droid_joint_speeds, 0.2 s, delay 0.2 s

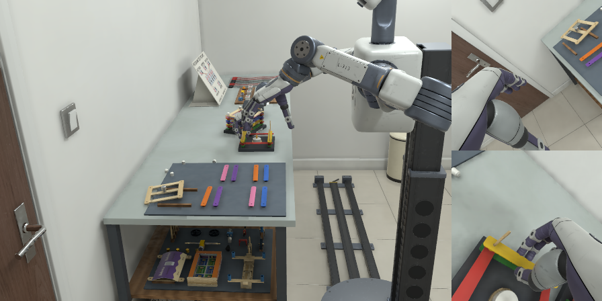R joints 63 67 -86 93 56 -37 36, 584 -385 55, 0 1 -100, 100 8 0, 15, tips 15 31 125, 24 61 126, 6 61 126, -9 40 63, -21 39 57. L joints 67 106 -40 133 94 -74 33, 374 388 368, 0 0 -100, -100 0 0, 96, tips 15 12 123, 21 -106 124, 4 -106 125, -13 -107 122, -28 -104 102. Torso joints 747. Base. Camera 236 1556 761, 20 -91 -37, -98 -20 -6

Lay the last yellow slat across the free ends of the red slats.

[0.00, 0.00, 0.00, 0.00, 0.00, 0.00, 0.00, 0.74, -0.001, -0.024, 0.001, 0.001, 0.027, 0.001, 0.000, 0.027, 0.001, 0.000, 0.002, 0.007, 0.000, 0.000, 0.000, 0.00, 0.00, 0.00, 0.00, 0.00, 0.00, 0.00, 0.00, 0.000, 0.000, 0.000, 0.000, 0.000, 0.000, 0.000, 0.000, 0.000, 0.000, 0.000, 0.000, 0.000, 0.000, 0.000, 0.000, 0.000, 0.000, 0.00]
